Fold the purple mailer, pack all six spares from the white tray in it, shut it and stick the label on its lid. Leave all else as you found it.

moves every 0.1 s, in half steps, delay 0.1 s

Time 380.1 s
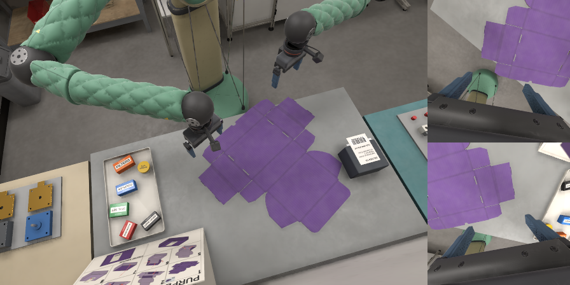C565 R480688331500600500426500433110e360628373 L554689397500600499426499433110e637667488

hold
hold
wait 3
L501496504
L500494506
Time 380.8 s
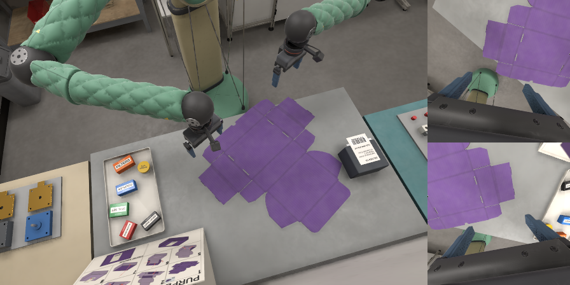C565 R480688331500600500426500433110e360628373 L554689398500600500426500433110e637667488

hold
hold
hold
R525516507 L501536513500514500460e520464501
R550538515 L500576524502530499460e538442510
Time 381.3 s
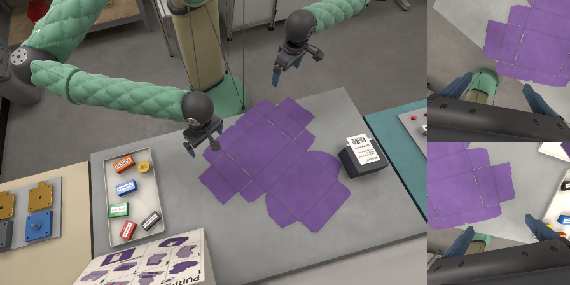C565 R480688331500600500426500433110e360628373 L554688398500600500426500433110e637667488

R577560521 L505606533500540500460e532464522
R591568522 L505618536500544500460
R599576525 L502626536500544500460
R596576525 L499620530500538500460
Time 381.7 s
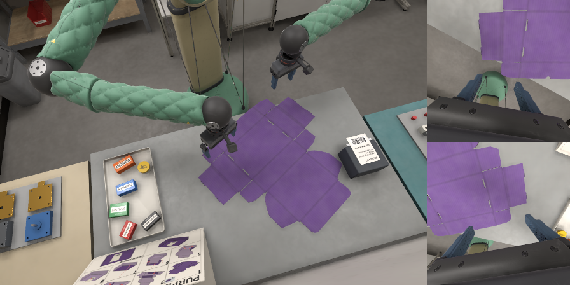C565 R494700334500600500426500433110e372636368 L554709404500600500411501454065e643661493

R595580526500500500500 L499608520500522500460
R588584525 L499592511500508500475e479550518
R567596519e580554494 L500570506
R540602513e559550501 L500548503
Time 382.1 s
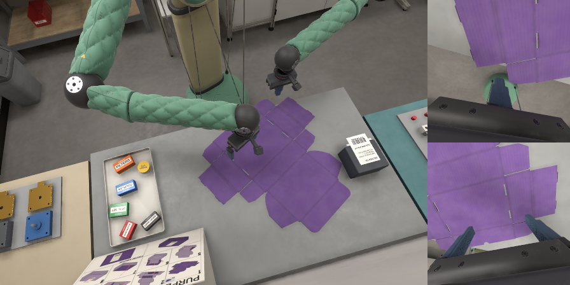C565 R514718339499600501426500433110e391648365 L554732408501600501404501471000e640670498

R518594508e541544507 L500522500
R507574505 L500506503
R498550501
R500532503
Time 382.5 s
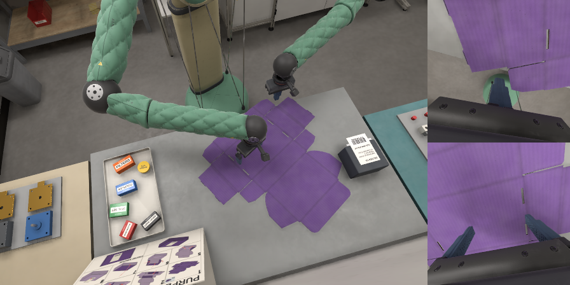C565 R519737340500600501426500433110e398656366 L554739407501600501404501471000e639673500

R500524503
R501522502
R500522503
hold
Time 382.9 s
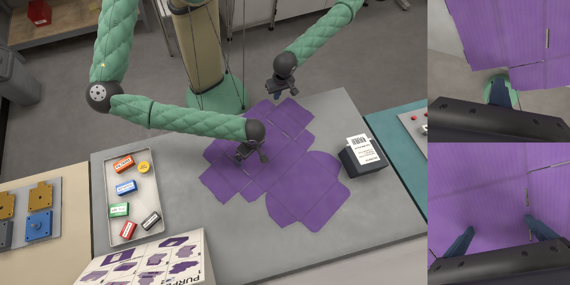C565 R519742340500600500426500433110e399658366 L554738408501600501404501470000e639673500

hold
hold
hold
hold
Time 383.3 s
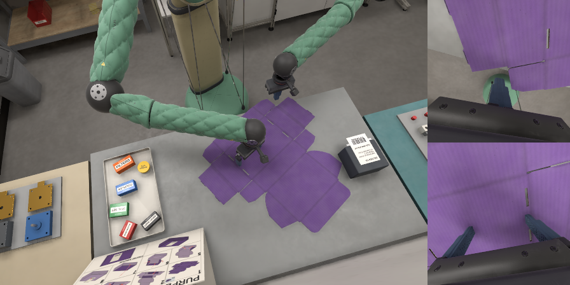C565 R519742340500600500426500433110e399658366 L554739408501600501404501470000e639673500

hold
R500518503 L496510498498500501500
R500514503 L492522494
L485520489498500501500
L484504485
L489494491
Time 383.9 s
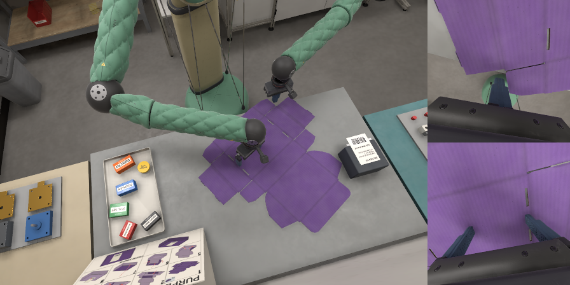C565 R519742340500600500426500433110e399658366 L552742406500600500404500470000e637675499

L495490494
L496482495
L496476495
L493472495
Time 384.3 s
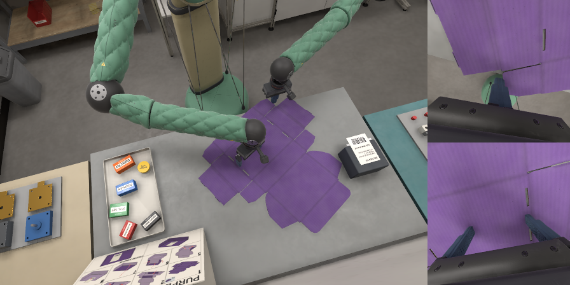C565 R519742340500600500426500433110e399658366 L551741405500600501405500470000e636675497

L492474494496500498500
L492476494485500489500
L492482494473500478500
L493488495464498471500
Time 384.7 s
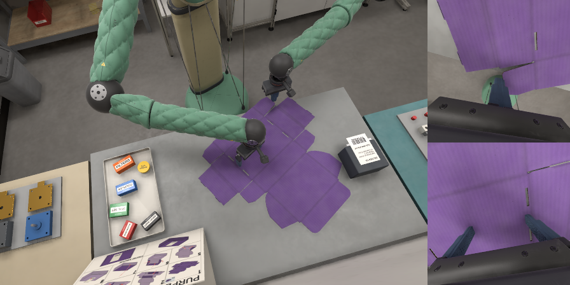C565 R519742340500600500426500433110e399658366 L550736404504600497405503470000e636674496

L493490495461492470500
L490490498464468483500e484526503
L486490499467444502500e476546515
L486492499469434519500e475558535
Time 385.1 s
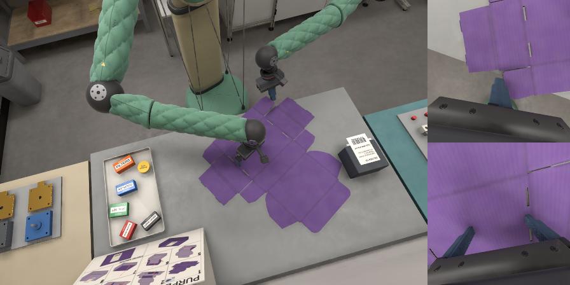C565 R519742340500600500427500432110e399658366 L550734404524594475409512459000e635676495

L486492499471440531500e480558550
L483486493479464537500e493538546
L478480487489488533500e501516528
L470476478508506533500e499498493
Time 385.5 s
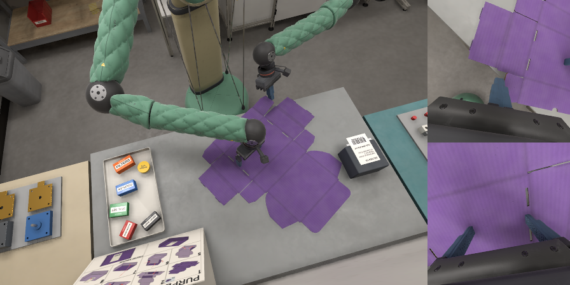C565 R519742340500600500427500432110e399658366 L547732403519592466433487427000e631686504

L462480469525516529500e490488458
L455486457534520524500e474486427
L448496452536520517500
L441510448531514508500
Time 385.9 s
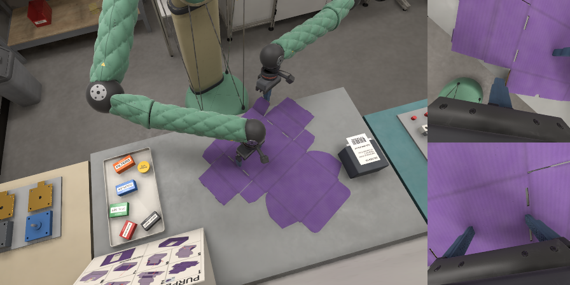C565 R519742340500600500427500432110e399658366 L540729396498598479430484430000e629685497

L445524452521506497500
L455536460516502491500
L468544472511500491500
L481540485506498495500
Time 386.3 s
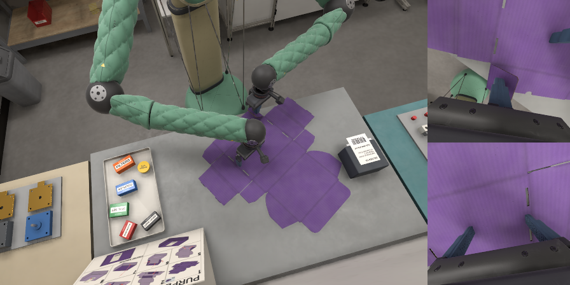C565 R519742340500600500427500432110e399658366 L529734386497600497426496433000e616685480

L492528494e483504486
L500514500
hold
hold
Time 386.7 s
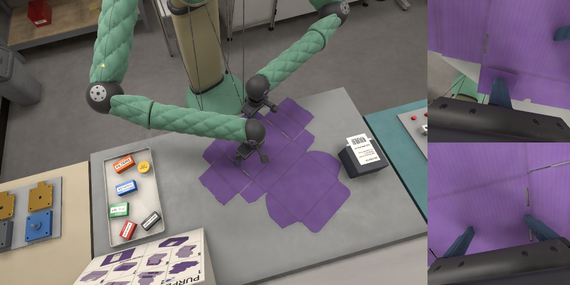C565 R519742340500600500427500432110e399658366 L526740384500600500426500432000e612686476

L500504503
hold
L500500503
L503474503
L507442505
L520408504500502500500
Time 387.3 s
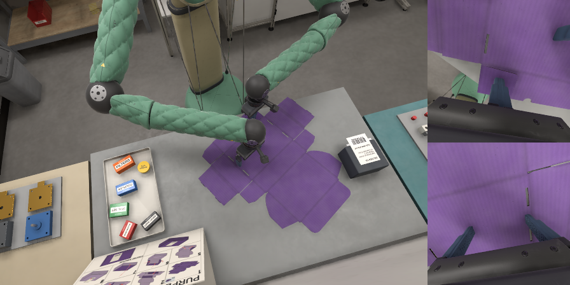C565 R519742340500600500427500432110e399658366 L526738384500600500426500432000e612686476

L537398503499504498500
L573430490500512500500e545450500
L607478476500522500500
L627512466500526500500
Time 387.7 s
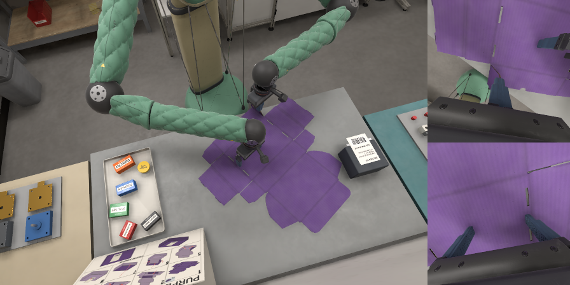C565 R519742340500600500427500432110e399658366 L534721383500600499424499435000e619678476

L629520465500526500500
L627524466500524500500
L627524466500524500500
L627524466499524498500e528470510
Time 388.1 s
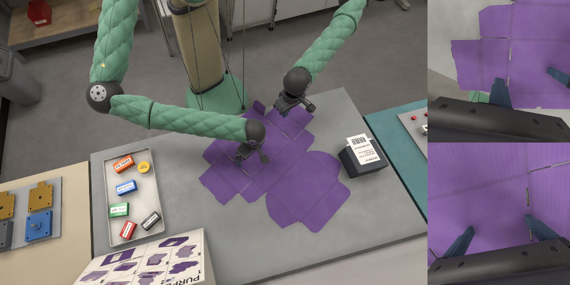C565 R519742340500600500427500432110e399658366 L560725376500600500413500450000e629671482

L624526466499524498500e524470506
L608532472500522500500
L589536478500518500500
L550542488
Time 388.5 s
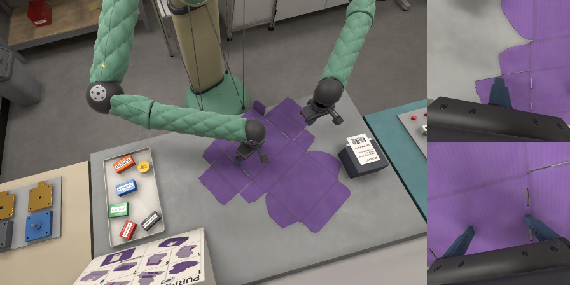C565 R519742340500600500427500432110e399658366 L585732368500600500406500466000e635666484

L519542497
L500526503
L500508503
hold
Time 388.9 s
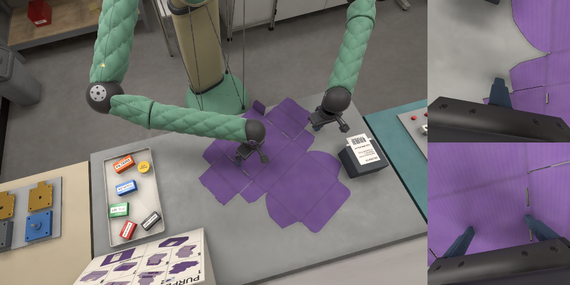C565 R519742340500600500427500432110e399658366 L592740366500600500405500470000e634668485

hold
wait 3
L493508498
L486516493
L480512489
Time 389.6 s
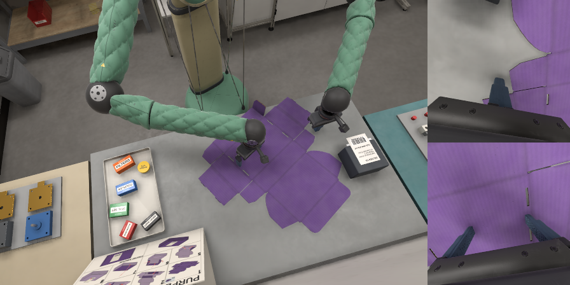C565 R519742340500600500427500432110e399658366 L592740366500600500405500470000e634668485

L483502486
L488498489
L493494495
L493486498
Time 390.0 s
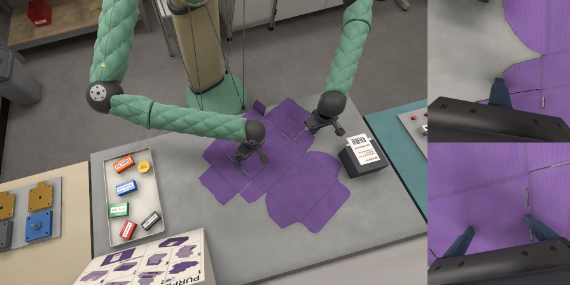C565 R519742340500600500426500432110e399658366 L589742364500600501405501469000e631669482

L492478497
L490474495497502503500
L489472496494502500500
L489476496485500489500e504490499
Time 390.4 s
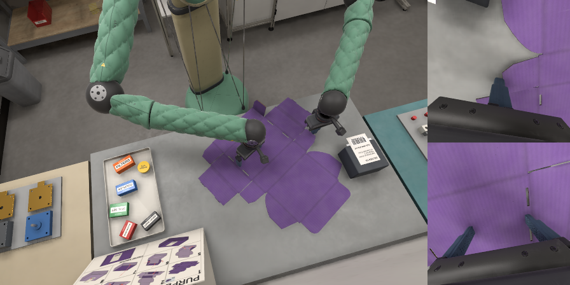C565 R519742340500600500426500433110e398658366 L589739363501600500405501470000e632668481

L489482496474500480500
L489488496465500472500
L490490498461494470500
L486490499464470483500
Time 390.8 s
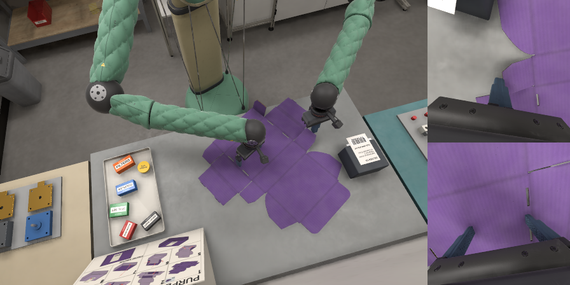C565 R519742340500600500426500433110e399658366 L588735362515598485406509468000e634666484

L483492502469444503500e483542514
L482494500470436523500e480550520
L480492499471442533500
L479486494479464537500
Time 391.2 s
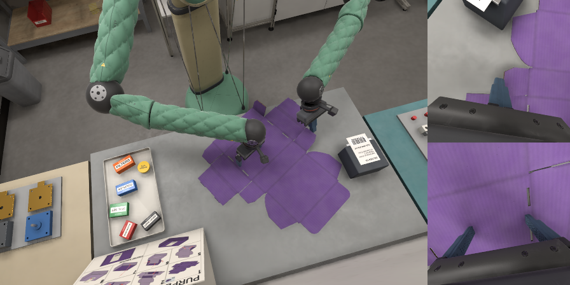C565 R519742340500600500426500432110e399658366 L586734362526592470422501437000e633673489

L475480487490488535500
L466480476508508533500
L458484470525518529500
L453488458535522525500
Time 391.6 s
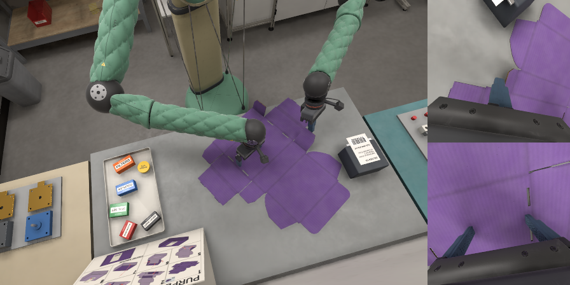C565 R519742340500600500426500432110e398658366 L582730360509594467434481428000e631678491

L447494451536520517500e441472392
L441508448531512508500e427476389
L443522449524504497500
L456538461516502491500
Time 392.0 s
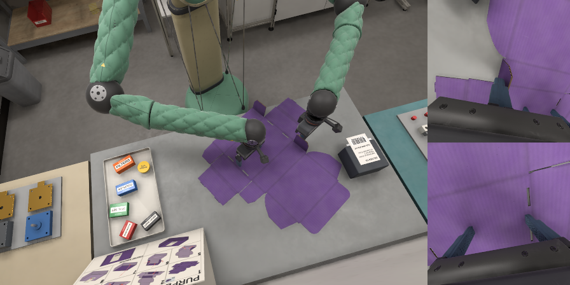C565 R519742340500600500426500432110e399658366 L571730349494599490427489433000e621673473

L468542472511500491500
L483538486505500493500
L493526495
L498514501
